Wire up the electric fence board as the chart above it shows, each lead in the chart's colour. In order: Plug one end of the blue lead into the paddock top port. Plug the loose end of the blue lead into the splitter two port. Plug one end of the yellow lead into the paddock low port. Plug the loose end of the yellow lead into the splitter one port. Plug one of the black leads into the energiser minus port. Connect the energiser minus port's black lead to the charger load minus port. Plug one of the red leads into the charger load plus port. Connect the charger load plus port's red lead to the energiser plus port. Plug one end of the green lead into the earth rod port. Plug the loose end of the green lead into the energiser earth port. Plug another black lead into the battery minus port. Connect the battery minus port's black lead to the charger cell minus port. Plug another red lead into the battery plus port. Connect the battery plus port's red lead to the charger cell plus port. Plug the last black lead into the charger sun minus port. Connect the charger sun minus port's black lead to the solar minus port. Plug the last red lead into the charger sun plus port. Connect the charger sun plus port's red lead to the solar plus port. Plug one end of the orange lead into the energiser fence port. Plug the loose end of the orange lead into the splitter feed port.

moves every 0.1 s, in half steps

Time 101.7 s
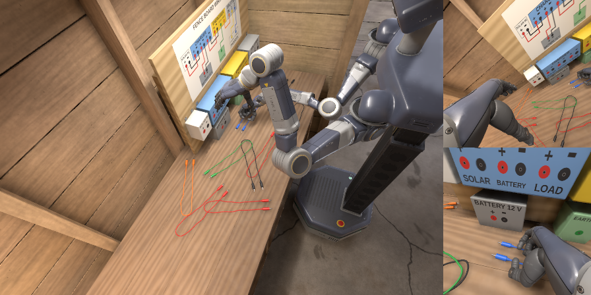C554 R498749474472586457416500555010t517529606i518565608m506544574r490540566l478539560e596701436 L494638394500600500590500456096t515512623i521394624m504394625r487393622l472396602e533650342

hold
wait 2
R504496501
R506496502
hold
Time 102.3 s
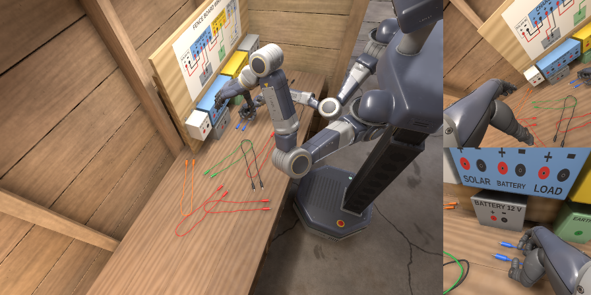C554 R498748475472586457416500555010t518529606i518565608m506544574r490540566l478539560e596701435 L494638394500600500590500456096t515512623i521394624m504394625r487393622l472396602e533650342

hold
R501502498500498500500
R492514484500492500500
R480528468500486500500
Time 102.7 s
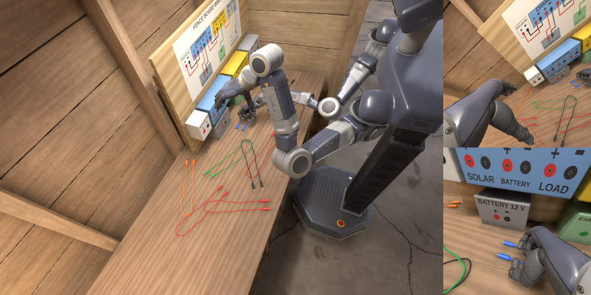C554 R497751472474586456414500551010t518529606i518565608m506544574r490540566l478539560e596701436 L494638394500600500590500456096t515512623i521394624m504394625r487393622l472396602e533650342

R479530466500486500500
R483526474500488500500
R493522486
R502520494
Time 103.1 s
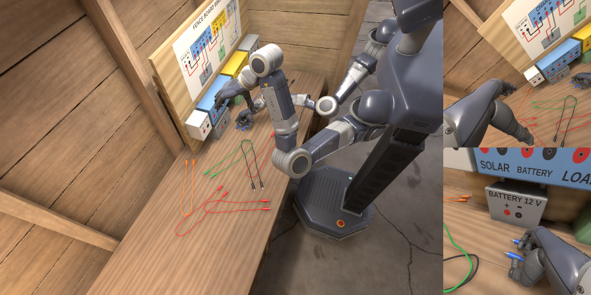C554 R493757467477586454411501545010t518529606i518565608m506544574r490540566l478539560e594702439 L493638394500600500590500456096t515512623i521394624m504394625r487393622l472396602e533650342

R507514499
R512512496
R513514494i499501500
R512516496
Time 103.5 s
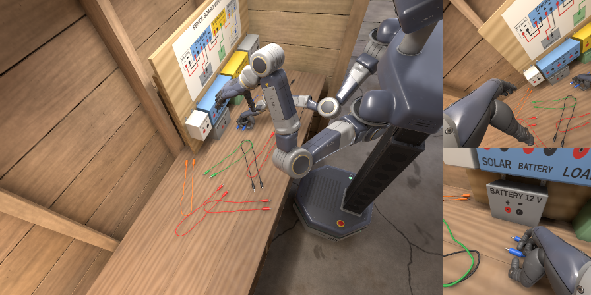C554 R495758466476586454411499545010t518529606i518564607m506544574r490540566l478539560e596704439 L494638394500600500590500456096t515512623i521394624m504394625r487393622l472396602e533650342

R510516497
R507508499
R507508499
hold
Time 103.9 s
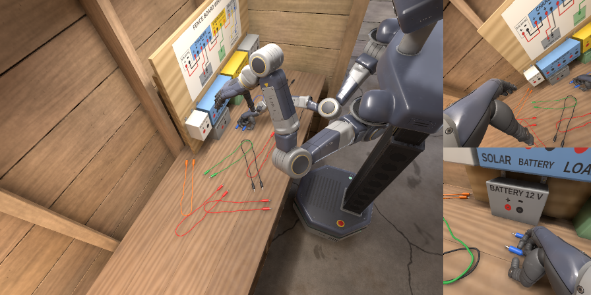C554 R496759466476586454411500546010t518530606i518565607m506544574r490540566l478539560e597704439 L494638394500600500590500456096t515512623i521394624m504394625r487393622l472396602e533650342

Rt499499501
Ri500500501
Rt499498501
hold
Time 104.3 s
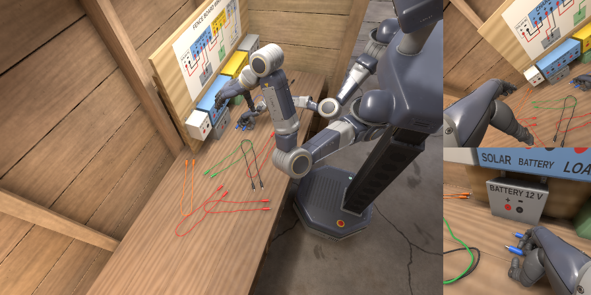C554 R496759466476586454411500546010t518530606i518565607m506544574r490540566l478539560e597704439 L494638394500600500590500456096t515512623i521394624m504394625r487393622l472396602e533650342

hold
Ri499500501
Rt499502501i500496501
R505506498t499504501
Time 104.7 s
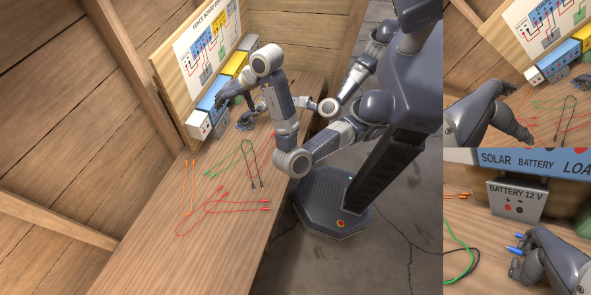C554 R496759466476586454411500546009t518530606i518564608m506544574r490540566l478539560e597704439 L494638394500600500590500456096t515512623i521394624m504394625r487393622l472396602e533650342

Ri500495500
Ri500495500
Rt499502500i500495500
Rt499502500i500495500
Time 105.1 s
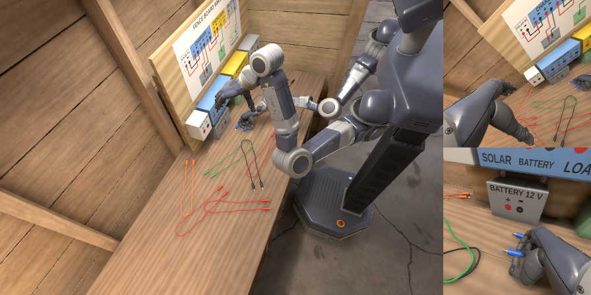C554 R496759466477586454411500546003t518533606i518559608m506544574r490540566l478539560e597704439 L494638394500600500590500456096t515512623i521394624m504394625r487393622l472396602e533650342

Rt499498500i500499500
Rt500503498i501496498m500500499r500501498l501501499
Rt500508496i501492496m500500497r500500497l501500497
Rt500512495i502489495m500500497r500500497
